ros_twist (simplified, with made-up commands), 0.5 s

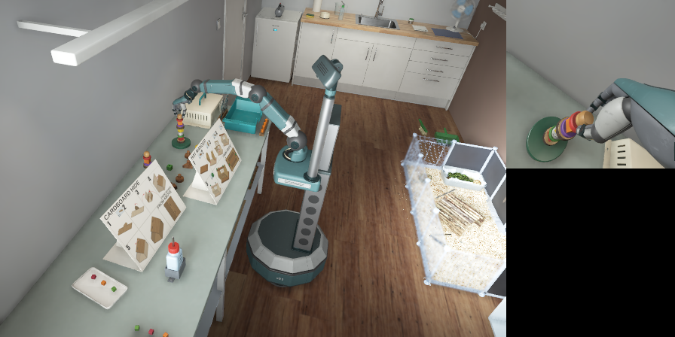R 781 -43 988, 0 0 -100, 100 -9 0, 14, tips 15 27 125, 15 67 125, 7 44 70. Base. Camera -22 1747 2074, 14 -79 -60, -97 -23 8

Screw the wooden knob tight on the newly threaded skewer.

twist: {linear: {x: 0.000, y: 0.001, z: 0.000}, angular: {x: 0.00, y: 0.00, z: 0.00}}
gripper: {position: 0.015}
thumb: {thumb_x: -0.029, thumb_y: 0.000, thumb_z: 0.000}
index: {index_x: 0.029, index_y: 0.001, index_z: 0.000}
middle: {middle_x: 0.000, middle_y: 0.000, middle_z: 0.000}
cmd_vel: {linear: {x: 0.000, y: 0.000}, angular: {z: 0.000}}
